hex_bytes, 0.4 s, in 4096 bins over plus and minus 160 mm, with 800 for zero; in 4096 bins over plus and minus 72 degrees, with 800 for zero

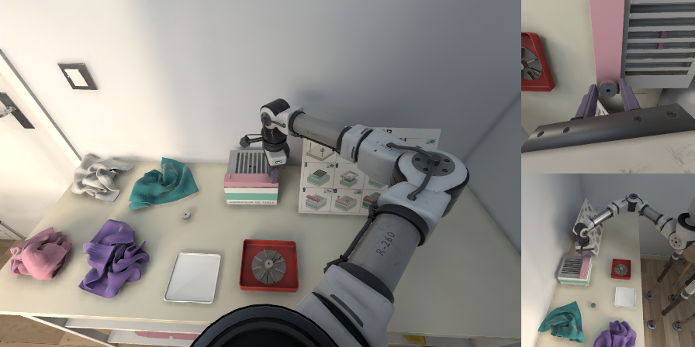R 39 546 527, 0 100 -1, -20 1 98, 38. Base. Head 2 46. Camera 682, 0 72 70, 100 0 0

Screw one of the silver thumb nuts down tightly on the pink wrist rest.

7FE8047FE8007FE24EA81800800800800800
